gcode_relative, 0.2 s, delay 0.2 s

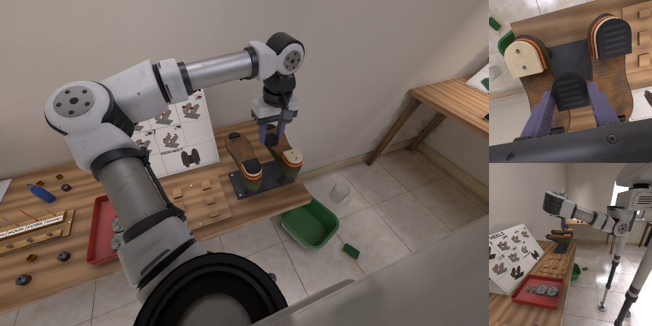R 607 -245 230, 0 2 -100, 0 100 2, 44. Base. Camera 242 -27 608, 60 -23 -76, -35 -94 0

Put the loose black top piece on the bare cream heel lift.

G91 G1 X-16.4 Y-22.2 Z-10.9 A0.0 B0.0 C0.0 S33.2
